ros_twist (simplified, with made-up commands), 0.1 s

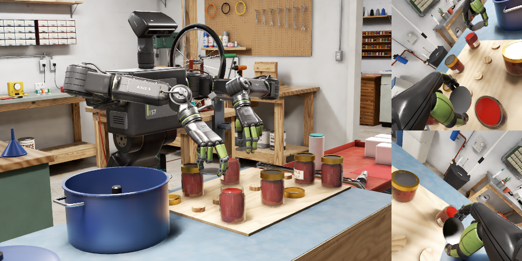R 576 -251 1025, 0 0 -100, 100 -4 0, 64, tips 15 8 124, 24 87 125, 6 87 125, -10 40 63, -21 39 57. L 463 49 1024, 0 0 -100, -89 47 0, 64, tips 15 -9 124, 24 -88 126, 7 -87 126, -10 -41 64, -22 -39 58. Base. Camera 1518 -1282 1383, -69 71 -17, 72 69 -3

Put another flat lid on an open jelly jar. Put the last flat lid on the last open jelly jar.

right_twist: {linear: {x: 0.209, y: -0.020, z: 0.037}, angular: {x: 0.00, y: 0.00, z: 0.00}}
right_gripper: {position: 0.061}
right_thumb: {thumb_x: 0.000, thumb_y: 0.000, thumb_z: 0.000}
right_index: {index_x: 0.000, index_y: 0.000, index_z: 0.000}
right_middle: {middle_x: 0.000, middle_y: 0.000, middle_z: 0.000}
right_ring: {ring_x: 0.000, ring_y: 0.000, ring_z: 0.000}
right_little: {little_x: 0.000, little_y: 0.000, little_z: 0.000}
left_twist: {linear: {x: -0.122, y: -0.038, z: 0.045}, angular: {x: 0.00, y: 0.00, z: 0.00}}
left_gripper: {position: 0.061}
left_thumb: {thumb_x: 0.000, thumb_y: 0.000, thumb_z: 0.000}
left_index: {index_x: 0.000, index_y: 0.000, index_z: 0.000}
left_middle: {middle_x: 0.000, middle_y: 0.000, middle_z: 0.000}
left_ring: {ring_x: 0.000, ring_y: 0.000, ring_z: 0.000}
left_little: {little_x: 0.000, little_y: 0.000, little_z: 0.000}
cmd_vel: {linear: {x: 0.000, y: 0.000}, angular: {z: 0.00}}
